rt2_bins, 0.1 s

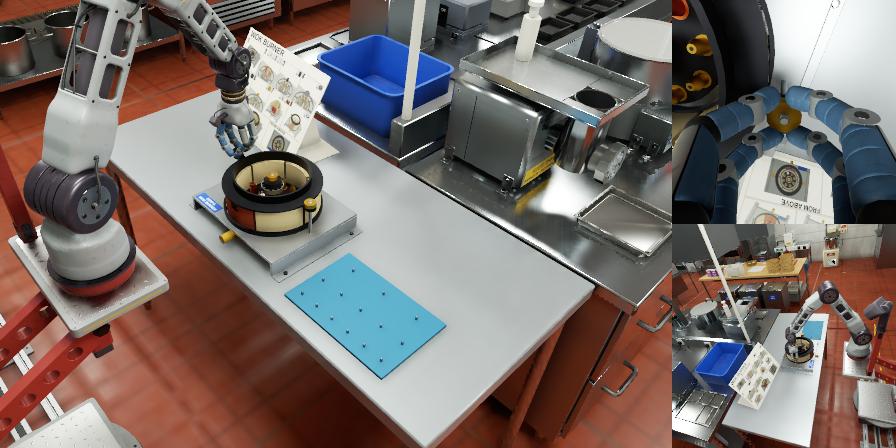R 739 142 146, 0 0 -100, -34 94 1, 3, tips 19 -10 145, 18 9 146, -18 9 146, -18 -8 145. Base. Camera 31 -988 1012, 52 55 -65, 74 -67 3

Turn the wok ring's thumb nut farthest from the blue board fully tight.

0 128 128 128 128 128 128 255 128 128 128 128 128 128 128 128 128 128 128 128 128 128 128
